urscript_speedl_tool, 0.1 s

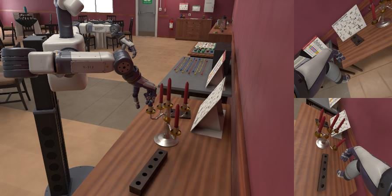R -9 395 841, 0 100 0, 80 0 60, 37, tips 15 21 125, 24 73 125, 6 73 125, -10 40 66, -21 39 59. L -134 395 1698, 0 100 0, -97 0 24, 55, tips 15 -12 125, 24 -82 125, 6 -82 126, -10 -40 66, -21 -39 59. Base. Camera 769, 1 40 92, 100 -2 0

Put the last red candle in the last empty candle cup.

speedl(in_tool([-0.008, -0.003, 0.003, 0.00, 0.00, 0.00]), a=5) # right
rq_move(157) # right
set_thumb([0.000, 0.000, 0.000]) # right
set_index([0.000, 0.000, 0.000]) # right
set_middle([0.000, 0.000, 0.000]) # right
set_ring([0.000, 0.000, 0.000]) # right
set_little([0.000, 0.000, 0.000]) # right
speedl(in_tool([0.000, 0.000, 0.000, 0.00, 0.00, 0.00]), a=5) # left
rq_move(108) # left
set_thumb([0.000, 0.000, 0.000]) # left
set_index([0.000, 0.000, 0.000]) # left
set_middle([0.000, 0.000, 0.000]) # left
set_ring([0.000, 0.000, 0.000]) # left
set_little([0.000, 0.000, 0.000]) # left
set_base([0.000, 0.000, 0.00])
